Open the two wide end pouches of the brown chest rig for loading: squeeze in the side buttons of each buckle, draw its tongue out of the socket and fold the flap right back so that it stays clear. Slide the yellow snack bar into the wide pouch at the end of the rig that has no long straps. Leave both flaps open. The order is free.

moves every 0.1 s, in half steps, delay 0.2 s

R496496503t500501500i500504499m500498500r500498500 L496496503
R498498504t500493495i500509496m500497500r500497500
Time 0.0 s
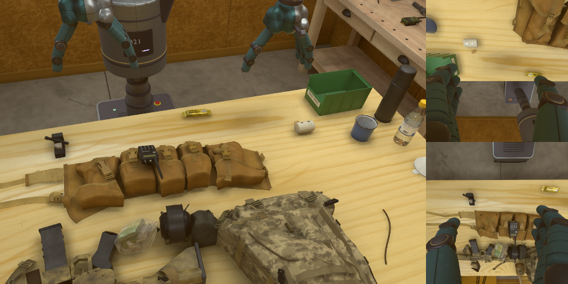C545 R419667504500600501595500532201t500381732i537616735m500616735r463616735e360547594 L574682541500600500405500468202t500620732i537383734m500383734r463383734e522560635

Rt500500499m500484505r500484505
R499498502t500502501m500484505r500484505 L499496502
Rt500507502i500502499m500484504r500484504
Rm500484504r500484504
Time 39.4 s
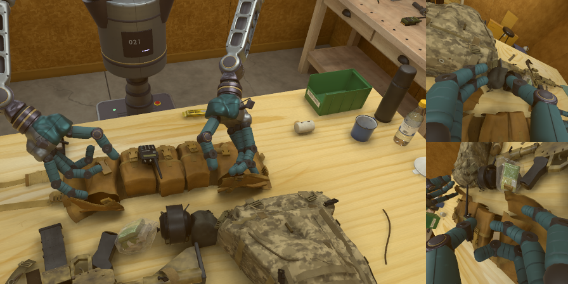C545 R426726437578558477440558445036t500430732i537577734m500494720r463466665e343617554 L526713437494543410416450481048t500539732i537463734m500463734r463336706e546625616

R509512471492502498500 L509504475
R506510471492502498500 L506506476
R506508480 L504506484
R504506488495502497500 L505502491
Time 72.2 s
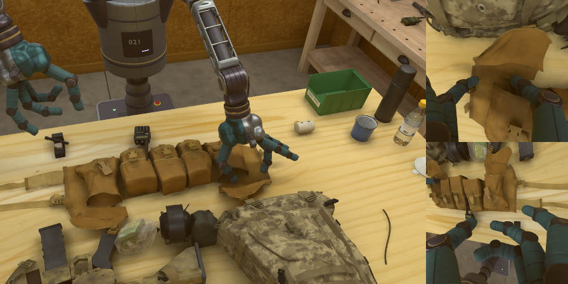C545 R392695470539591484410533471036t500430732i537578735m500494720r463466665e352559582 L550746461525593473409514462089t500552732i537329700m500435735r463329700e489629583

L495498513495464502500m500484499
L496502516496464503500m500484499
L494504520496464503500m500485499
R503496504 L492506519495464502500m500485499
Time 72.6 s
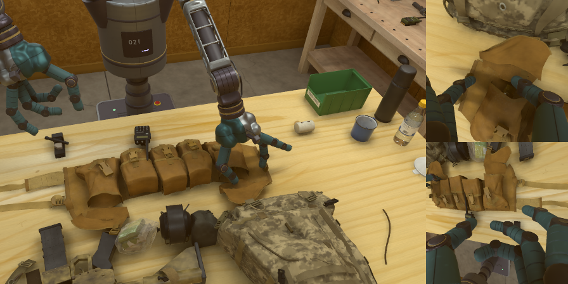C545 R392695470539591484410533470036t500430732i537578735m500494720r463466665e352559582 L549746462530592476420511441098t500554732i537329700m500427735r463329700e485629583

L493506521495464502500m500485498
L492504520493464501500m500485498
L490506519493464501500m500485497
L488506519495466502500m500485497
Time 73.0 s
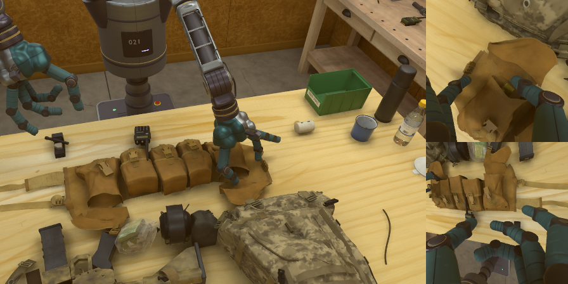C545 R392695470539591484410533470036t500430732i537578735m500494720r463466665e352559582 L547747465535592481441506419115t500554732i537329700m500411733r463329700e479631581

L492506520498474504500m500485497
L493506521502482505500m500485496
L495504522503486506500m500485495
L497504523504490509500m500485495
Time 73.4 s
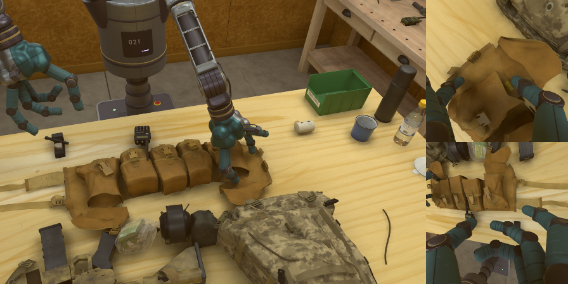C545 R392695470539591484410533470036t500430732i537578735m500494720r463466665e352559582 L545747467536592484457502410130t500554732i537329700m500395730r463329700e476632581

L498502521504494509500m500485494
L498500521505498507500m500489496
L496498521505498507500m500491497
L497496519m500494499
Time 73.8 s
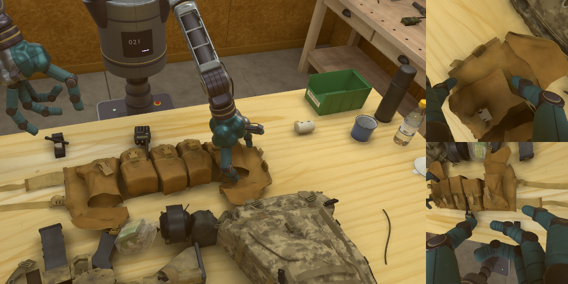C545 R392695470539591484410533470036t500430732i537578735m500494720r463466665e352559582 L544748470531594488463501407148t500554732i537329700m500378724r463329700e478632581

L499496515503498504500m500495499
L499496511503500504500m500495499
L502498510m500495499
Lm500495498
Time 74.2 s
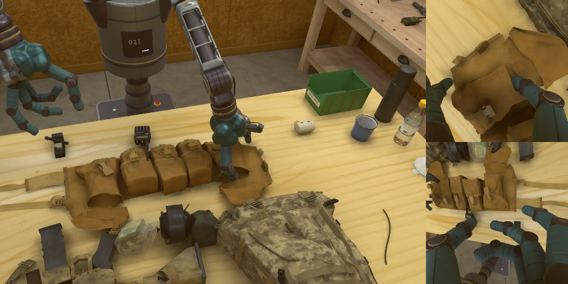C545 R392695470539591484410533470036t500430732i537578735m500494720r463466665e352559582 L543748473529595490464501407156t500554732i537329700m500369722r463329700e479630582

Lm500495498
Lm500495498
hold
Rt500508500i500485500m500508506 Lm500496499
